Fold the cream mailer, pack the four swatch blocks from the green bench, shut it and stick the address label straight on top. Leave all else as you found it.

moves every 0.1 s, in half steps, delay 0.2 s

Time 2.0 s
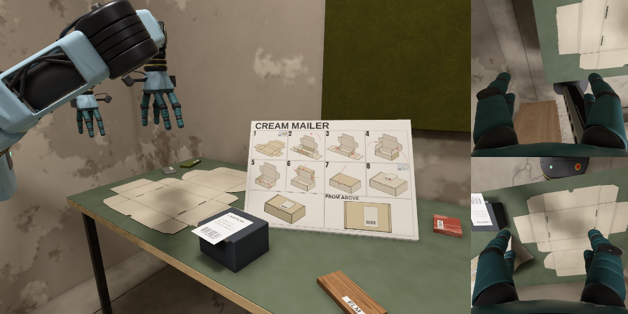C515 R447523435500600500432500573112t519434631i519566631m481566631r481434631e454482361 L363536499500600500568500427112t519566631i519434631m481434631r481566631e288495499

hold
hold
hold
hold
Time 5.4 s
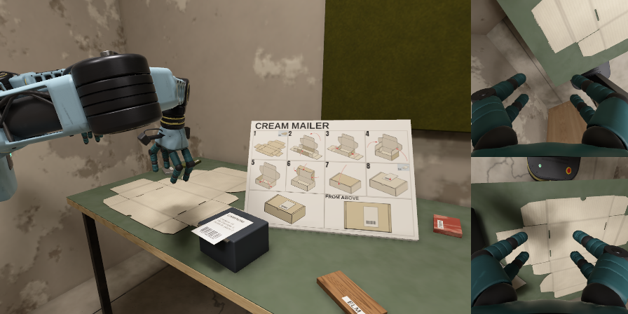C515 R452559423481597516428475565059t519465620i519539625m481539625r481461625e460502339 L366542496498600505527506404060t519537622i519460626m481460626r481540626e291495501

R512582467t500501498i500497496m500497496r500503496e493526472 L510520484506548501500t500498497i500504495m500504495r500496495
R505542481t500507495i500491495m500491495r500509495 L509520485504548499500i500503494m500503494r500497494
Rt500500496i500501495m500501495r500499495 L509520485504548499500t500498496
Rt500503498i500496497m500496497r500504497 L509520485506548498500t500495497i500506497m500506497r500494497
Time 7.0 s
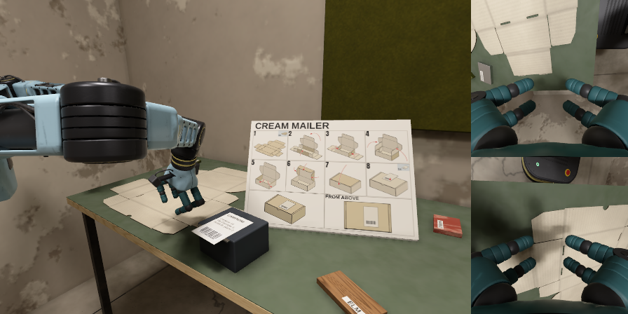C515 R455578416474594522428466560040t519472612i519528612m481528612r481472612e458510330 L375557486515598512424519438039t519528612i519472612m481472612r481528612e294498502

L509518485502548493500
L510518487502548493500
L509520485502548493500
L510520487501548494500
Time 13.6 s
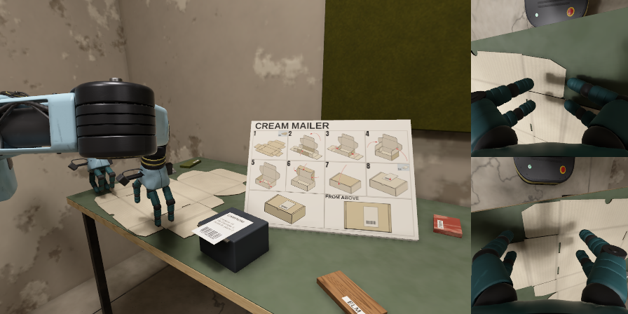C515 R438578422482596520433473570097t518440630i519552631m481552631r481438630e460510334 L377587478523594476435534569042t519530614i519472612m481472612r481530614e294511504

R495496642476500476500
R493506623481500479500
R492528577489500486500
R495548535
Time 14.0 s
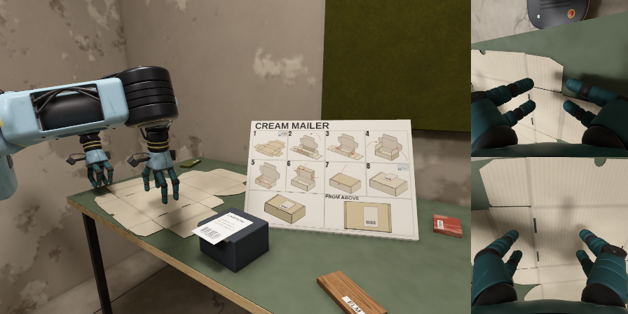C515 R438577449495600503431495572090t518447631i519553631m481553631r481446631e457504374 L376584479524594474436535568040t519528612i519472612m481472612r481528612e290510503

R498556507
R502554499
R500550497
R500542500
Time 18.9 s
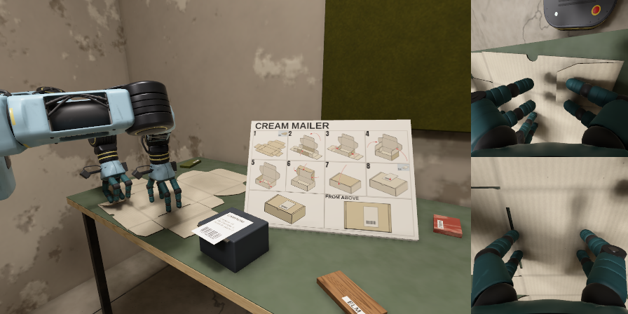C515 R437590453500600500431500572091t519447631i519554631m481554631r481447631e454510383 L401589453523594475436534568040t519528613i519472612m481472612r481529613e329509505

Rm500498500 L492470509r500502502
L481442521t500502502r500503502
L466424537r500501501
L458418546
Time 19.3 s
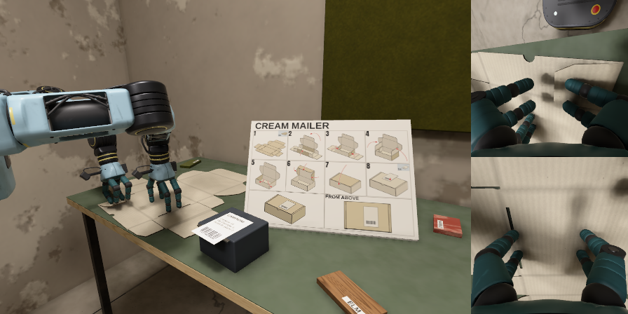C515 R437590453500600500431500572091t519447631i519554631m481553631r481447631e454510383 L400587454524594475436534568039t519528612i519472612m481472612r481528612e326506505

L458414546
L467422536t500500499
L481450521
hold
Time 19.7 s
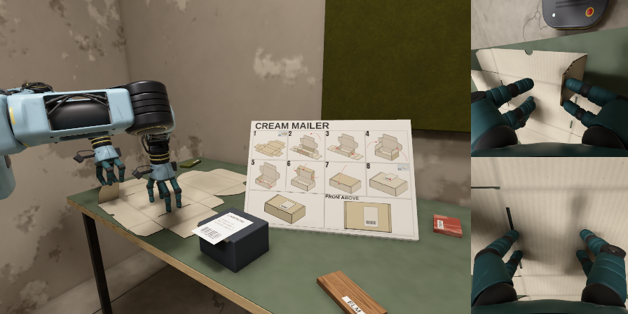C515 R437590453500600500431500572091t519447631i519553631m481553631r481447631e454510383 L394575461524594475436535568040t519529613i519472612m481472612r481528613e315503506

Rt500504501i500497500 L498494501
hold
hold
hold
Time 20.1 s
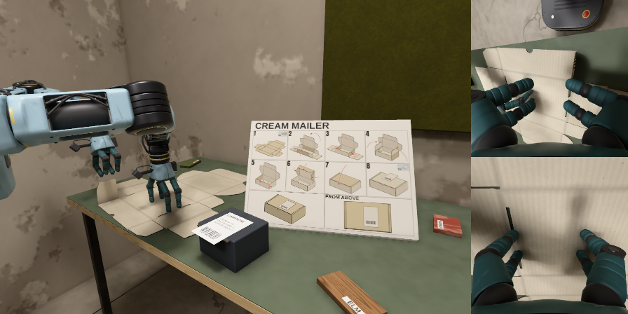C515 R437590453500600500431500572091t519447631i519553631m481553631r481447631e454510383 L392568463524594475436535568039t519528612i519472612m481472612r481528613e310502506

L518506545
L532514589e501508502
L543524619e514512502
L548530625
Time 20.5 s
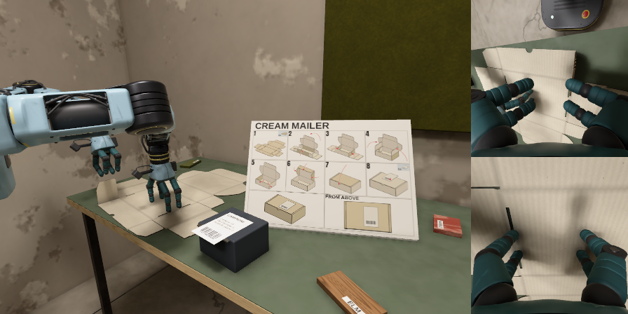C515 R437590453500600500431500572091t519447631i519553631m481553631r481447631e454510383 L392569465524594475436535568039t519528612i519472612m481472612r481528613e310502506

Rt500505502 L554536626
L555538625
Ri500497501 L557540623
Rt500505501r500506501 L556544622e567530495
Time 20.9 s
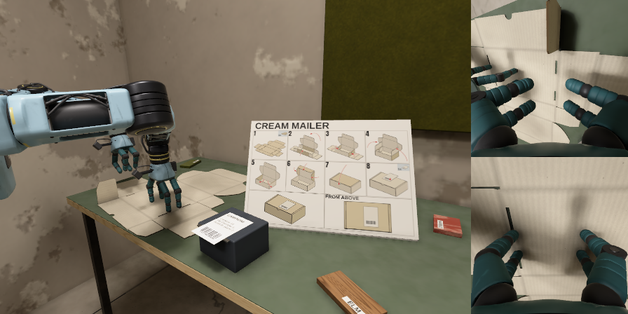C515 R437590453500600500431500572091t519447631i519553631m481553631r481447631e454510383 L401574488523594474436535568039t519528612i519472612m481472612r481528613e316506506

L555556615e577538490
L552568601e582544484
L542570569e568546482
Rt500505501r500505501 L530560538e549534484
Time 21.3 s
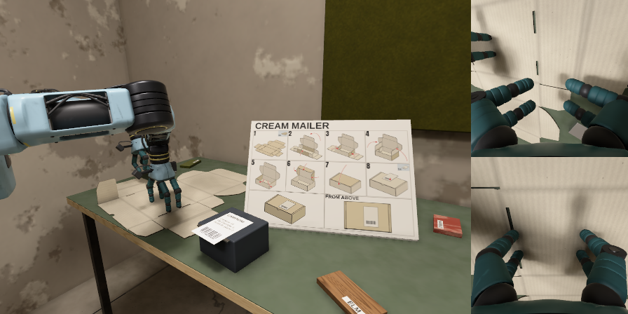C515 R437590453500600500431500572091t519447631i519553631m481553631r481448631e454510383 L411582509523593473436535568039t519528612i519472612m481472612r481528613e328513505

L522540508e530520489
L518524494
L520510484
Rm500498501 L519504479
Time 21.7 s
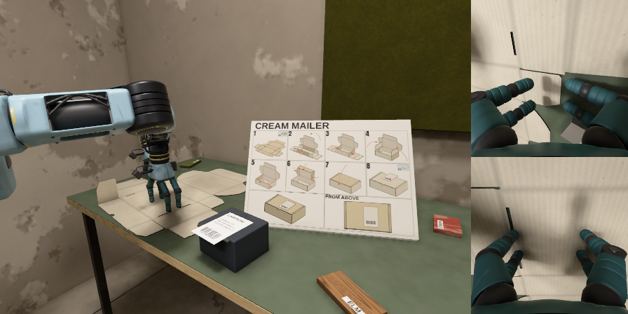C515 R437590453500600500431500572091t519447631i519553631m481553631r481448631e454510383 L415591515523594473436535568039t519528612i519472612m481472612r481528613e335517503

L516504482
Rr500504501
hold
Rt500507501
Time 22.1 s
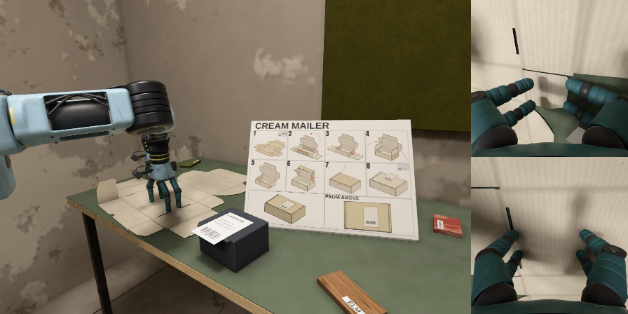C515 R437590453500600500431500572091t519446631i519553631m481553631r481447631e454510383 L417592514524594475435534568039t519528612i519472612m481472612r481528613e336517502

hold
Rm500500501
L508504491
Ri500498501 L507500492r500499499
Rt500507500 L507494492
Rm500499500 L508486491
Rt500507501m500499500 L510474490
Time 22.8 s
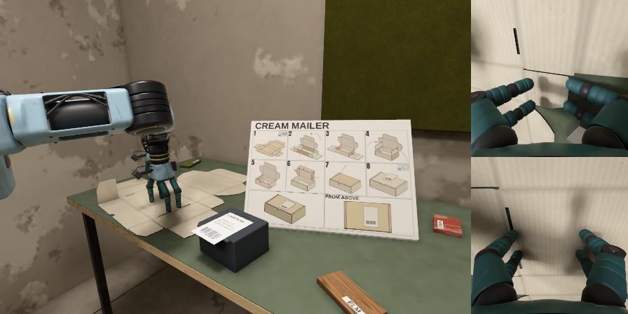C515 R437589453500600500431500572091t519446631i519553631m481553632r481447631e454510383 L418591513523594475435534568040t519528613i519472612m481472612r481529613e336517502

Rm500500499 L513460484
L518450478
L528444470t500499499
Rt500505501i500499500 L536444461r500498498
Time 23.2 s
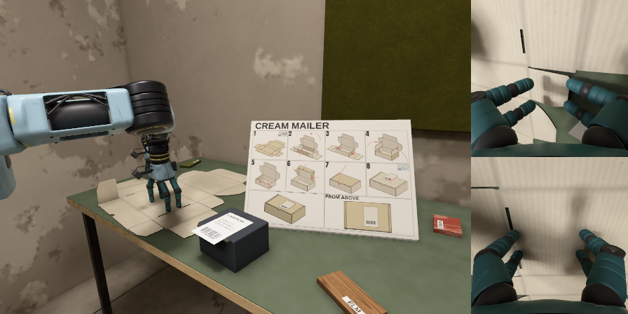C515 R437590453500600500431500572089t519448631i519553631m481552631r481447631e454510383 L418588513524594475435534568040t519529613i519472612m481472612r481529613e336516503

L542452454
Rt500504501 L547464447e533480487
L551476445e538482483
L552488443
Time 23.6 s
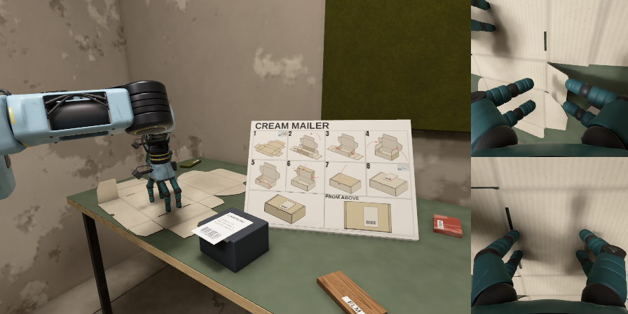C515 R437590453500600500431500572089t519448631i519553631m481553631r481447631e454510383 L422577509524594475435534568039t519527611i519472612m481472612r481527612e338511502

Rm500500501 L554500442t500502502r500501501
Rt501503501 L551514445r500502502
Rm500500501 L547528447t500503503
Rt501502501 L542544454t500504503
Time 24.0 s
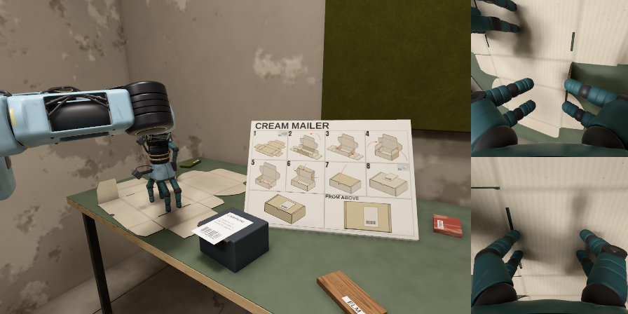C515 R437590453500600500431500572089t519449631i519553631m481553631r481448631e454510383 L432574498523594475435534568037t519526611i519472612m481472612r481526610e346509498

Ri500498501r500503501 L534560463r500504503
Rt500501501 L524570473t500506503
L515566483
Rt500500501 L508554491r500501500
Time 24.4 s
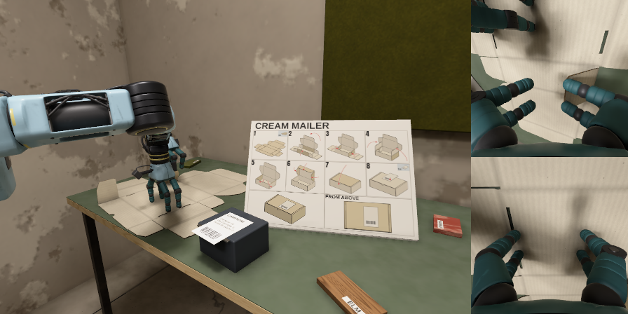C515 R437589453500600500431500572088t519449631i519553631m481554631r481448631e454510383 L438579492523594475435534568038t519526612i519472612m481472612r481526612e352512494

L503544495t500501500r500499499e511516491
L502530499t500500499r500499499e508508494
Rt501500501m500501500 L500514500e499502498
Rr500503500 L497494502
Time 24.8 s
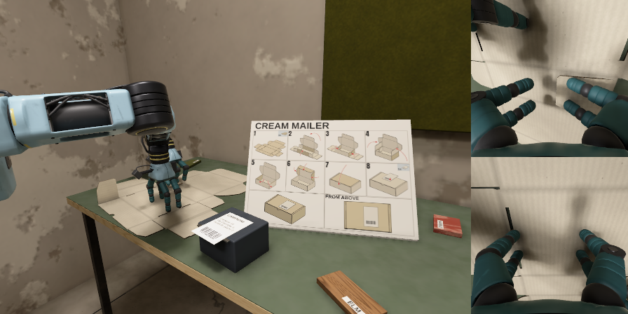C515 R437589454500600500431500572088t518448631i519552631m481552632r481447631e454510383 L440589490524594475435535568040t519528613i519472612m481472612r481528612e355517492

L492464509
Rt501500500 L479438525r500502501
Rt500499500i500501500m500502499 L463422540t500502501
Ri500501500 L458418546
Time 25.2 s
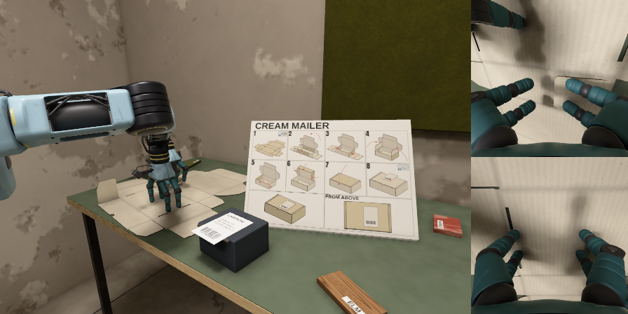C515 R437589454500600500431500572088t519448632i519552632m481552631r481448631e454510383 L439586491524594475436535568040t519528613i519472612m481472612r481528612e352515494

Rr500501500 L458414544t500500499e457452524
L469428532t500499499e468462515
Ri500501500m500500501 L482454516
Rr500501501
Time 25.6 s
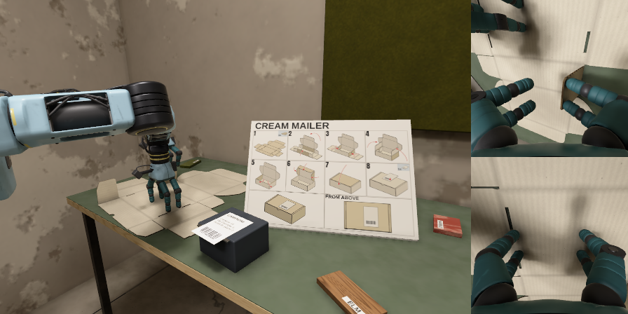C515 R437589454500600500431500572088t519448631i519552631m481554631r481448631e454510383 L432572498524594475436535568040t519528613i519472612m481472612r481528612e344507499

Rt500499500m500499500
Ri500502500m500499500
hold
Rt500499500r500501501
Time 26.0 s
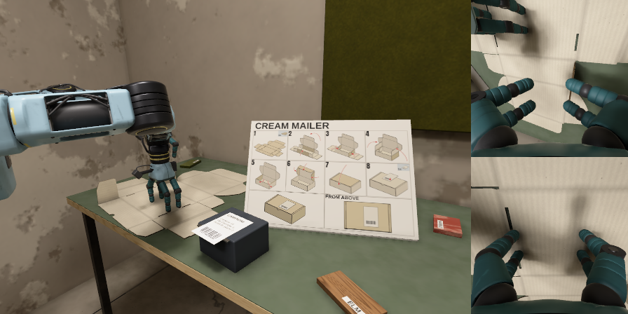C515 R437589454500600500431500572089t519447631i519552631m481554631r481448631e454510383 L430568500524594475436535568040t519528612i519472612m481472612r481528612e343506499

Rm500499500
Ri500503500
Rr500500501
L503502500
Ri500504500
Rt500498500
hold
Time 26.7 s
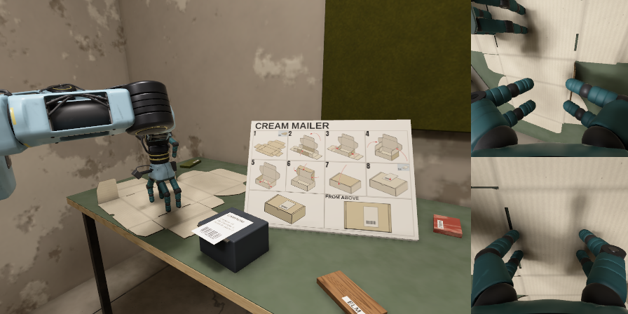C515 R437589454500600500431500572089t519447631i519552631m481553631r481448631e454510383 L430568500524594475436535568040t519528612i519472612m481472612r481528612e343506499

hold
L460510514
Ri500505499 L417520527
Rr500499500 L382528532e386502539
L371530523e375502532
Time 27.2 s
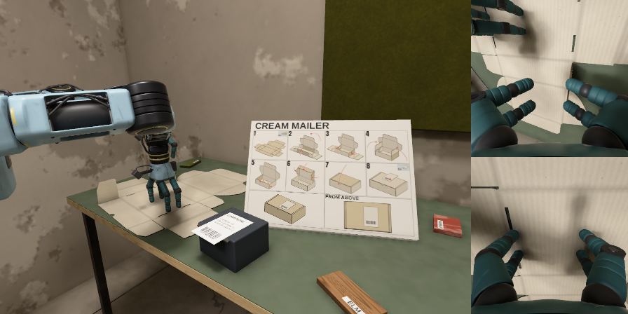C515 R437589454500600500431500572089t519447631i519552631m481553631r481448631e454510383 L425570502524594475436535568040t519528612i519472612m481472612r481528612e337507502

L368532510e372502522
Ri500505500m500501500 L368534505e375508512
L372538515e382510502
Ri500501500 L378546530
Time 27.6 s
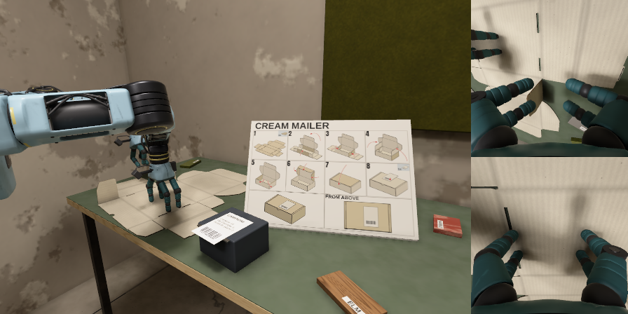C515 R437590454500600500431500572094t519446631i519556631m481552631r481447631e454510383 L402575505525594475436535568040t519528612i519472612m481472612r481528612e315507507

L400562541
Rt500500501i500499500 L425576541
Ri500498501 L459574525
L485558507
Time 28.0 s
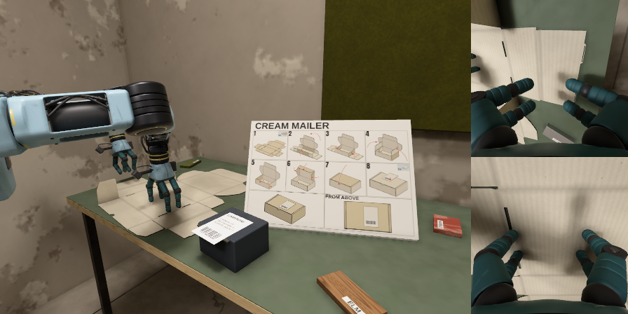C515 R437590454500600500431500572094t519446631i519556631m481552631r481447631e454510383 L385583510525594475436535568040t519528612i519472612m481472612r481528612e302510506

Rt500501501i500497501m500502501 L505532491
Ri500497500 L515514483
Ri500498500m500500501r500501500 L521506478
Rt500505500i500492501m500492501r500508501 L523504477r500501501
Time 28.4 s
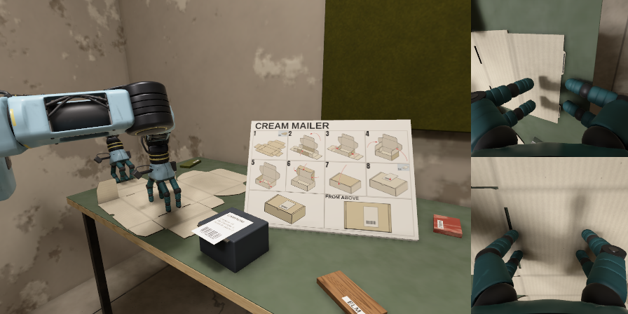C515 R437590454500600500431500572094t519446631i519556631m481552631r481447631e454510383 L382592512524594475436535568039t519528612i519472612m481472612r481528612e301513506

Rt500509501i500486502m500485501r500516501 L518504484t500501501
Rt500512501i500483502m500481501r500519501
Rt500511501i500486501m500485501r500516501
Rt500507501i500491501m500492501r500509501 L511506489
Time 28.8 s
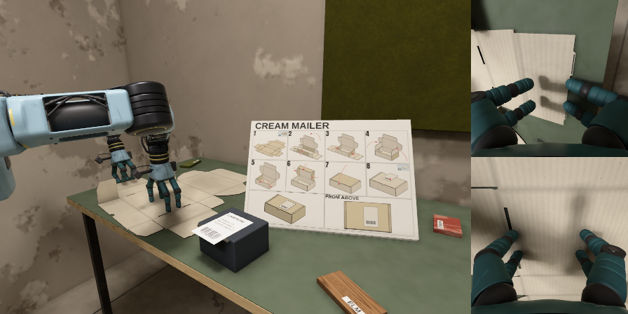C515 R436589454500600500431500572090t519446631i519553631m481551631r481448631e454511383 L384592510524594475435534568040t519528612i519472612m481472612r481528612e302513506

Rt500503500i500495500m500498500r500505501
Rt500502500i500498500m500501500r500502501
Rt500501500i500500499m500503500r500500501
Rt500500501i500501500m500504500r500499500 L510506490
L508504491
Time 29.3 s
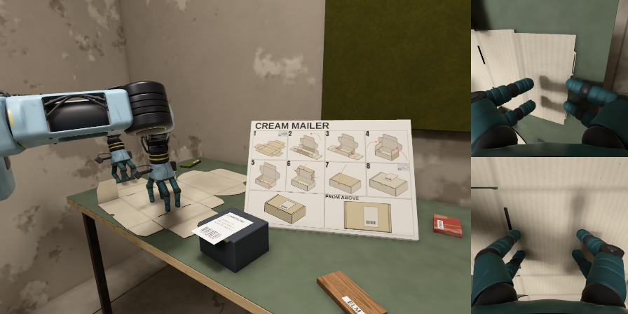C515 R436589454500600501431499572083t519449631i519549632m481546632r481451631e454511383 L384592510523594476435534568040t519528613i519472612m481472612r481529613e303513506

Rt500499500i500502500m500505500r500498500 L508502491
L508500491
Ri500502500r500497500
Ri500502500 L508498491r500499499
